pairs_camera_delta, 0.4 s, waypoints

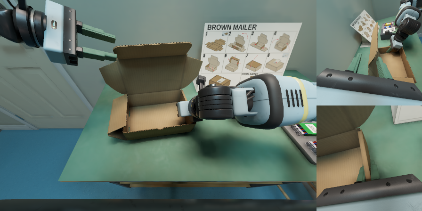R 113 19 458, -8 11 99, 99 -11 9, 9. L -126 -154 288, 84 -2 54, 13 98 -16, 45. Base. Head 0 50. Camera 390, 0 -65 -76

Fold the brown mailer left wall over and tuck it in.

R: position x=+1 y=+1 z=+3 rotation rx=+1.0 ry=+0.1 rz=+0.1 grip=-2 | L: position x=-24 y=-3 z=-15 rotation rx=-3.5 ry=+0.4 rz=-0.3 | base forward=+0 left=+0 turn_left=+0.0
